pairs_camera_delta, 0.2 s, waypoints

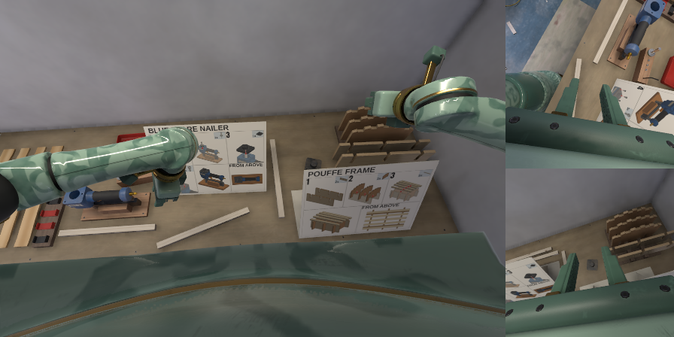R 298 -156 563, 3 -30 95, 100 2 -3, 36. L -247 70 623, -45 54 71, -31 -84 44, 33. Base. Head -4 62. Camera 914, -2 -47 -89

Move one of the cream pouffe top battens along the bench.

R: position x=+0 y=+0 z=+0 | L: position x=+7 y=+28 z=+12 rotation rx=-0.6 ry=-3.5 rz=-3.2
